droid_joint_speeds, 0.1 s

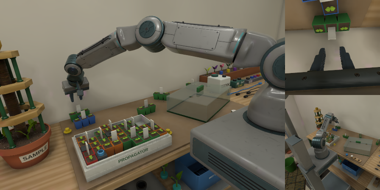R joints -26 73 25 43 -59 46 -120, 766 412 908, 57 2 -82, -5 100 -1, 32. Torso joints 557. Camera -148 527 1206, 83 -45 -34, -50 -86 -7

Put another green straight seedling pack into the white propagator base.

[-0.01, 0.06, 0.02, -0.12, 0.02, 0.04, -0.07, 0.71, -0.001]
